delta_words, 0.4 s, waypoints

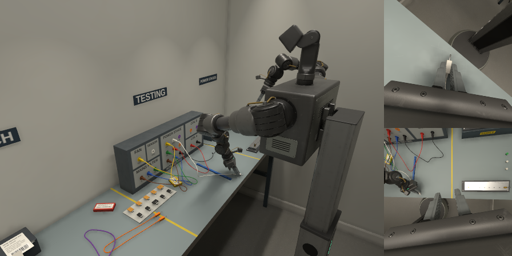R 436 397 1450, -41 91 11, 39 6 92, 30. L 273 791 1191, 49 87 -7, -13 -1 -99, 11. Base. Camera 807, -1 37 93, 100 2 0

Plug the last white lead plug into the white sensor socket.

R right 0 L left 65 up 146 near 7 tipnear 3 ccw 26 tipleft 1 close 11 B500500500
